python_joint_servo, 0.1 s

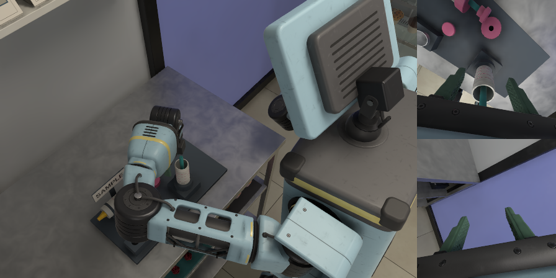R joints 55 -8 69 116 20 -115 -148, 456 -466 233, 88 25 -41, 44 -10 89, 66. L joints 103 29 -105 96 -85 77 -94, 457 124 167, 0 -1 -100, 35 -94 1, 74. Torso joints 520. Base. Camera -29 592 1182, 35 -48 -80, -81 -58 -1
right.servo_j([0.956, -0.136, 1.213, 2.022, 0.351, -2.010, -2.586])
right.gripper.move(0.066)
left.servo_j([1.802, 0.506, -1.831, 1.674, -1.487, 1.350, -1.642])
left.gripper.move(0.074)
torso.move(0.520)
base.move(0.000, 0.000, 0.000)

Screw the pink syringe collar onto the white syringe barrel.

right.servo_j([0.775, -0.091, 0.962, 2.196, 0.484, -2.022, -2.209])
left.servo_j([1.764, 0.493, -1.847, 1.583, -1.503, 1.319, -1.578])
